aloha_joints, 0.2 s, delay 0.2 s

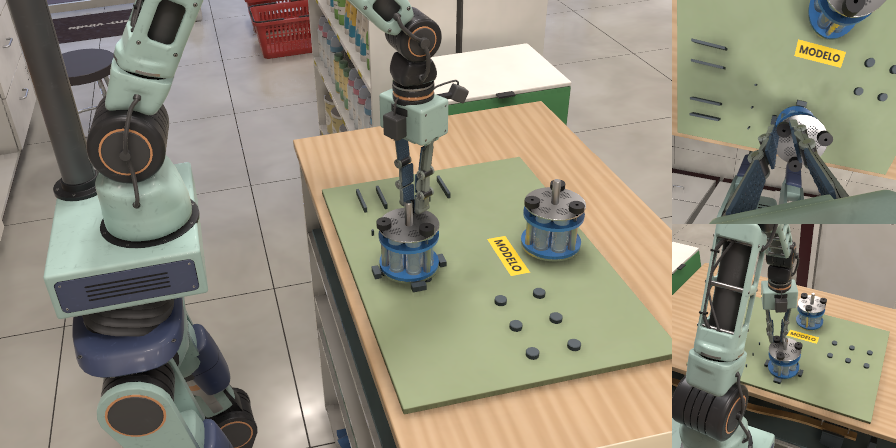R joints 5 22 9 116 -5 42 -21, 454 21 133, 0 0 -100, 47 -88 0, 22. Torso joints 437. Base. Camera 148 -1032 832, 13 82 -56, 98 -20 -7
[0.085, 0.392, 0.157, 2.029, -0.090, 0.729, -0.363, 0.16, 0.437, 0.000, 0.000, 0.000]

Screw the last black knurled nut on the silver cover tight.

[0.147, 0.397, 0.234, 2.029, -0.137, 0.731, -0.654, 0.27, 0.437, 0.000, 0.000, 0.000]
